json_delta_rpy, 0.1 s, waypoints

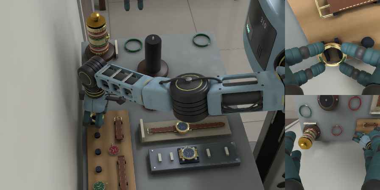R 451 -161 363, 0 0 -100, 0 100 0, 112, tips 19 -66 131, 19 66 131, -19 66 131, -19 -66 131. L 589 26 26, 5 -1 -100, 27 96 0, 20, tips 19 18 109, 19 -18 109, -19 -19 109, -19 18 109. Base. Camera 508 799 1057, -5 -64 -77, -99 10 -2

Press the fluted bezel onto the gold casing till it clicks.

{"right": {"position": {"x": -0.4, "y": 0.1, "z": 0.2}, "rotation": {"roll": -0.1, "pitch": 0.0, "yaw": 0.0}}, "left": {"position": {"x": -15.0, "y": 9.3, "z": 20.4}, "rotation": {"roll": -0.1, "pitch": 0.1, "yaw": 0.6}, "grip": 0.04, "thumb": {"thumb_x": 0.0, "thumb_y": -3.6, "thumb_z": -2.3}, "index": {"index_x": 0.0, "index_y": 5.8, "index_z": -2.9}, "middle": {"middle_x": 0.0, "middle_y": 6.8, "middle_z": -4.0}, "ring": {"ring_x": 0.0, "ring_y": -5.2, "ring_z": -3.0}}, "base": {"forward": 0.1, "left": 0.2, "turn_left": 0.0}}
